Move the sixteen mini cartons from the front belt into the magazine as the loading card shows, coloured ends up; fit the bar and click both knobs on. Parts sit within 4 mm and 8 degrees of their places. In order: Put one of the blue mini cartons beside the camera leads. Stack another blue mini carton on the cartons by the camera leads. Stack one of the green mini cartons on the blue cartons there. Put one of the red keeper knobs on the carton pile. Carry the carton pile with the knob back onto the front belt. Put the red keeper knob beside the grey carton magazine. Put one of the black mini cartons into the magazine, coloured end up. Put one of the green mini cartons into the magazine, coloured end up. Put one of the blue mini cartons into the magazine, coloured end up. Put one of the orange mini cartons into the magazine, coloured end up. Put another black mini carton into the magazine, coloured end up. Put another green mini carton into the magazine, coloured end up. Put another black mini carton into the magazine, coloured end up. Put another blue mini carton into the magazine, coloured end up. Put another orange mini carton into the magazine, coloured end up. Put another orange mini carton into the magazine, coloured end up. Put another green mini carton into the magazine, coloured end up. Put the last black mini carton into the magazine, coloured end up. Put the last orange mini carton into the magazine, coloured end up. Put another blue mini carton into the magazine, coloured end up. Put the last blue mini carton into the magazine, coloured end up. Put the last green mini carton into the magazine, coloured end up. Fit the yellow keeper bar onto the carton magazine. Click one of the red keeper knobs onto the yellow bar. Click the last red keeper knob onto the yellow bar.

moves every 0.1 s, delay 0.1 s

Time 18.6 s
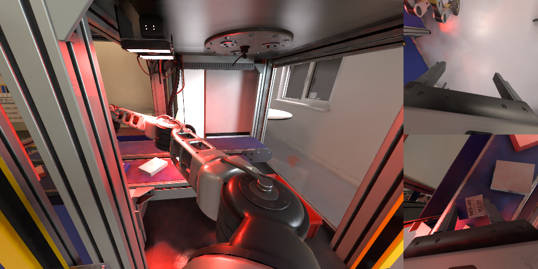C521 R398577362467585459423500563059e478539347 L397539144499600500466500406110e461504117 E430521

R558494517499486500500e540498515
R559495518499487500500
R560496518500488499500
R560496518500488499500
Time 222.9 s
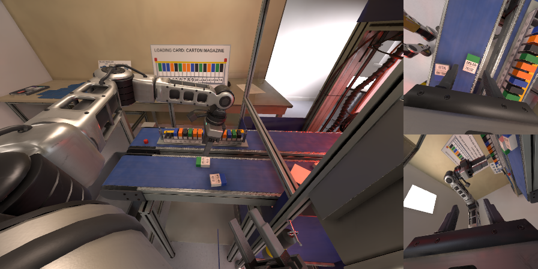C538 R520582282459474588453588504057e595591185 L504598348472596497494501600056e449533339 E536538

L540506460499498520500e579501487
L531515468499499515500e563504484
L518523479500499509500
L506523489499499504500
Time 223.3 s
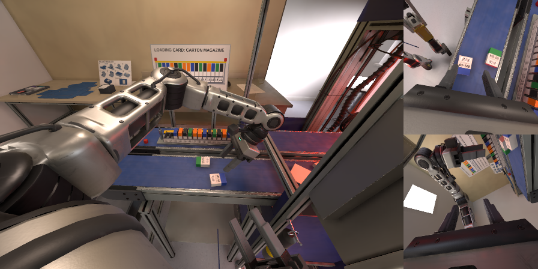C538 R520582282459474588453588504057e594591185 L520602332446584495491500600056e480534335 E536538

L501515497500500501500
L500508500
hold
L499500500
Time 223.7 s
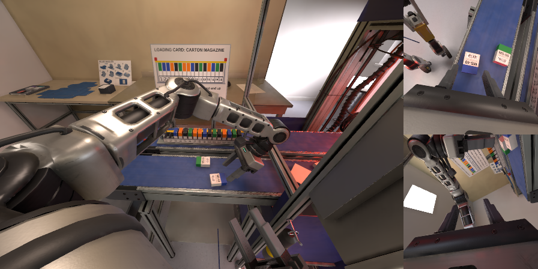C538 R520582282459474588453588504057e595591185 L521608329443582495490500600056e485538333 E536538

hold
hold
L498507500
L495515500
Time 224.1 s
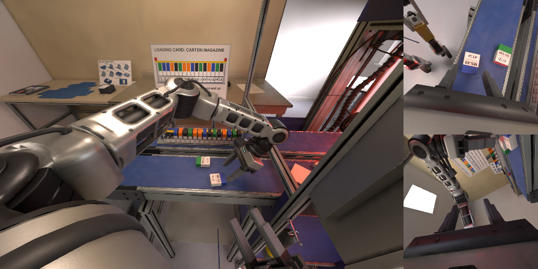C538 R520582282459474588453588504057e595591185 L521608329443582495491500600056e485538333 E536538

L493519500
L493518500
L493517499500499500500
L494514499
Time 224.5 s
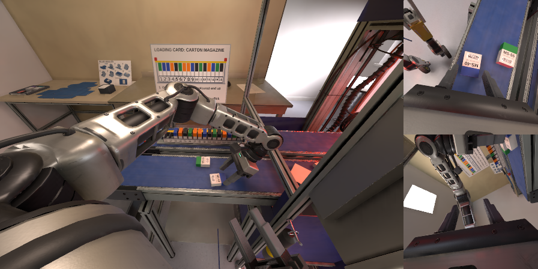C538 R520582282459474588453588504057e595590185 L519615329443582495491500600056e484542334 E536538

L497508500
hold
L500500500
L500500500500500500484
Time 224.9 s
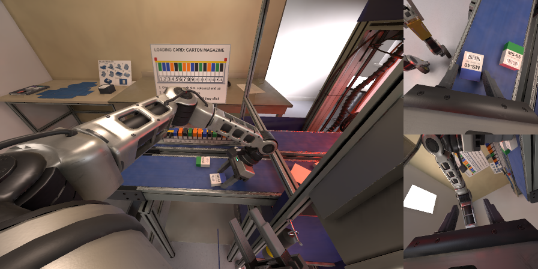C538 R520582282459474588453588504057e595590185 L517619329443582494490500599056e483544334 E536538

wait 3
L500500500500500500495
hold
hold
L500485500
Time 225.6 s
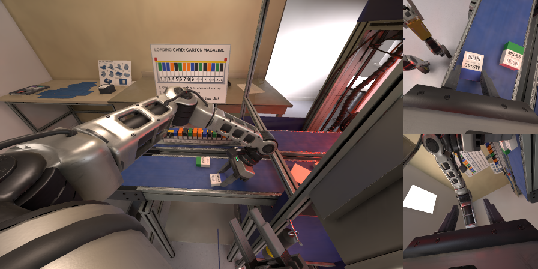C538 R520582282459474588453588504057e595591185 L517619329443582494490500599043e483544334 E536538

L498471503499501499500
L488464514498503493500e470473512
L476466527496505487500e450471514
L467470537495506482500
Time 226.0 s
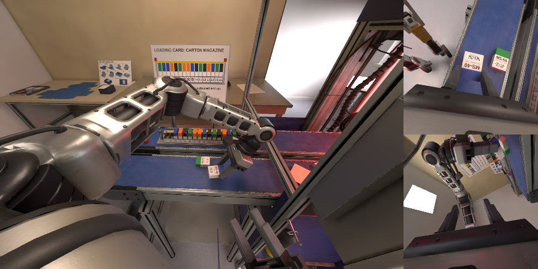C538 R520582282459474588453588504057e594591185 L514608333449586494493502600043e477538336 E536538

L463476541495507479500
L462479543495507476500
L462481543496506475500
L461483543497504474500
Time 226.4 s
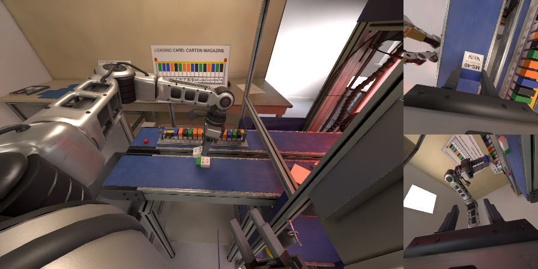C538 R520582282459474588453588504057e595590185 L498598350478597491505510599043e446531339 E536538

L461484542498503472500
L460486542498502469500
L460488542499501467500
L460490542499499464500
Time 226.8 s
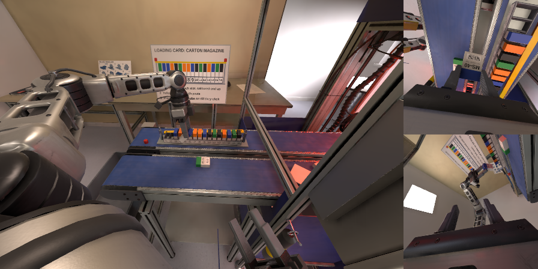C538 R520582282459474588453588504057e595590185 L482591368521597488513510599043e418534330 E536538

L459492542500496462500
L460495540501493461500
L462498536501492463500
L475506525502493474500
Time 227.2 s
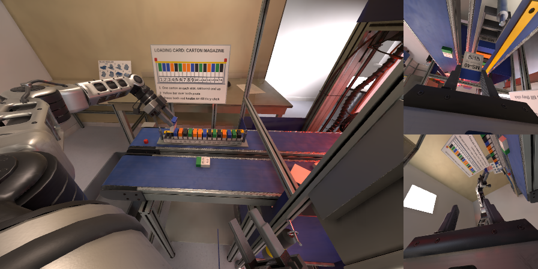C538 R520582282459474588453588504057e595590185 L464588385569571491510503599043e407539322 E536538

L491514513502496486500e507506506
L501511504
L501504501
hold
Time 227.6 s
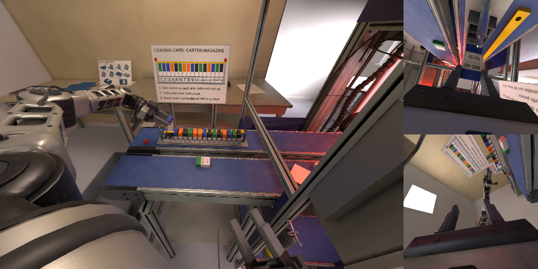C538 R520582282459474588453588504057e595590185 L460592391582557496505500600043e409542324 E536538

hold
L501510500
L501520500
L500526500e507514504
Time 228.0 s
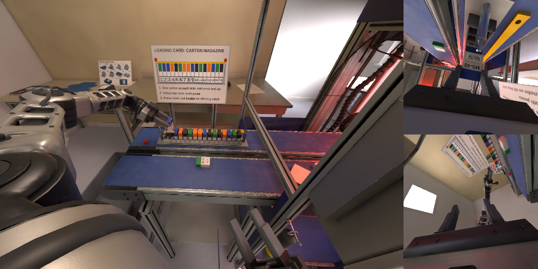C538 R520582282459474588453588504057e595591185 L460595390582557496505500600043e409542324 E536538

L499524501e507516503
L500522500e506513501
L501517500e505512502
L500515500
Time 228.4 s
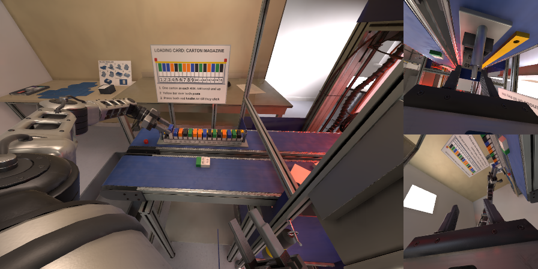C538 R520582282459474588453588504057e595590185 L460605391582558496505500600043e413548325 E536538

L500513500
L500508500
hold
hold
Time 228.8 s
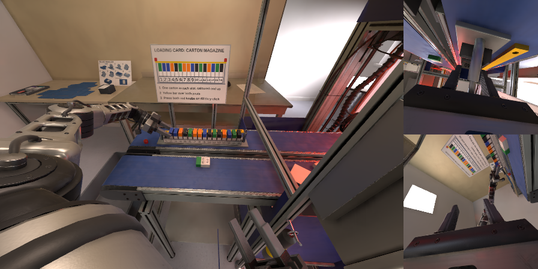C538 R520582282459474588453588504057e595591185 L460609391582557496505500600043e414551326 E536538

L500500500
L500500500500500500514
L500500500500500500513
hold
hold
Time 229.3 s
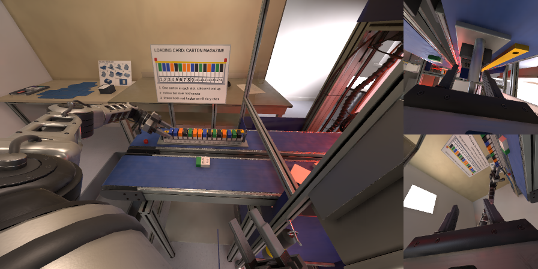C538 R520582282459474588453588504057e595591185 L460609391582558496505500600056e414551326 E536538

L499498500
L495488500
L491477499499498500500e486493492
L492470492492490500500e472485481
L497470484483481500500
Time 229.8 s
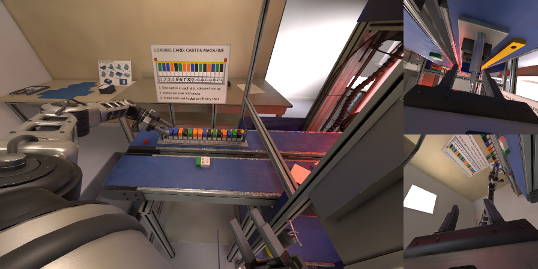C538 R520582282459474588453588504057e595590185 L458605390582557496504501600056e412549324 E536538

L505477476475472501500
L512487471469466501500
L517494468465463500500
L518496469464463500500
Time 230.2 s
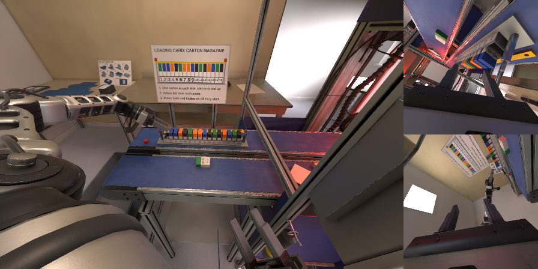C538 R520582282459474588453588504057e595591185 L459595382580559508467532589056e397538312 E536538

L517498471463465500500
L517499474463466499500
L518501475463467499500e498491495
L518502476462467498500e499494497
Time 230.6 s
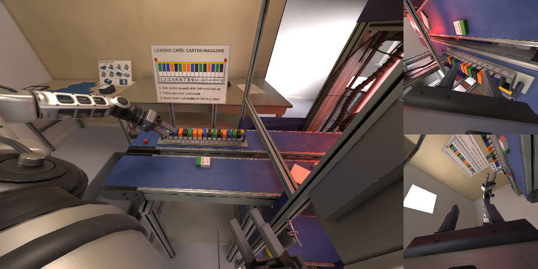C538 R520582282459474588453588504057e595591185 L467594369573566516433566534056e392529304 E536538

L519503478460467497500
L520506479458467497500
L522508481457467495500
L522509482456468494500
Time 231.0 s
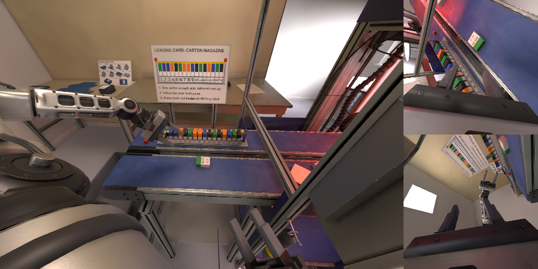C538 R520582282459474588453588504057e595591185 L475595360569572510437567461056e393528305 E536538

L523510485456469493500
L524511488457470491500
L523515492462473491500
L519522494472480493500
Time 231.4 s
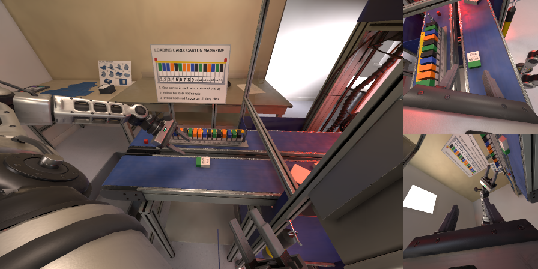C538 R520582282459474588453588504057e595591185 L485600353575566498474527407056e395533310 E536538

L514524497483488496500
L508520498
L504512500498499500500
L501505500500500500500
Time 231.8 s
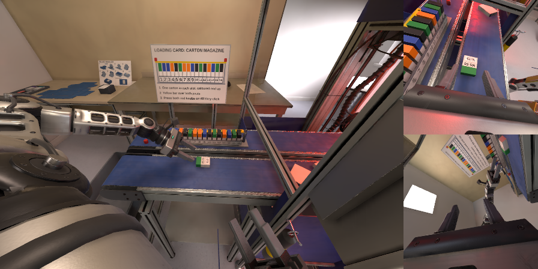C538 R520582282459474588453588504057e595591185 L491609351580560495494500400056e398541313 E536538

L500501500
hold
hold
L506509500
